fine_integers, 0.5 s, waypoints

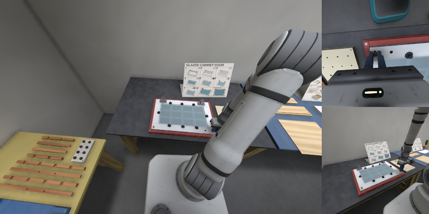R 353 -211 60, -1 1 -100, 6 100 0, 12. Base. Camera 0 152 738, 63 2 -78, 3 -100 0
35305,-21077,5962,-1013,-31305,-83,1154,0,0,0

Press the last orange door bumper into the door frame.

35240,-21211,4794,-1149,-31312,57,0,-41,-1,0
